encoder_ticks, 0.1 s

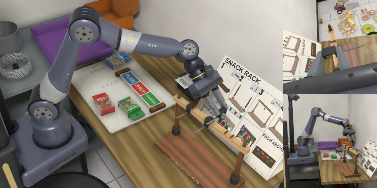R joints 40 34 69 -47 51 -108, 441 -492 292, 0 -75 -66, -100 1 -1, 30. Torso joints 451. Base. Camera -328 -943 1121, 50 55 -67, 74 -68 0
2508,2435,2834,1514,2632,821,30,451,0,0,2048

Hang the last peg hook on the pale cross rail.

2538,2492,2811,1451,2600,871,25,451,0,0,2048
